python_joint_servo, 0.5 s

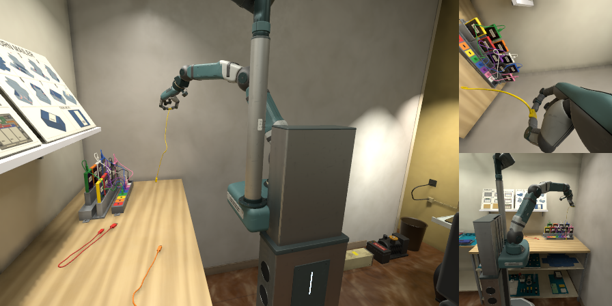R joints -36 23 65 41 -50, 620 385 477, 56 -16 -81, 28 96 0, 4, tips 18 34 107, 24 59 108, 7 45 62. Torso joints 650. Base. Camera -670 444 501, 93 -29 -20, -29 -96 3
arm.servo_j([-0.626, 0.409, 1.142, 0.723, -0.876])
arm.gripper.move(0.004)
arm.move_thumb(0.018, 0.034, 0.107)
arm.move_index(0.024, 0.059, 0.108)
arm.move_middle(0.007, 0.045, 0.062)
torso.move(0.650)
base.move(0.000, 0.000, 0.000)

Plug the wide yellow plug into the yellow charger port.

arm.gripper.move(0.000)
arm.move_thumb(0.020, 0.046, 0.100)
arm.move_index(0.021, 0.047, 0.100)
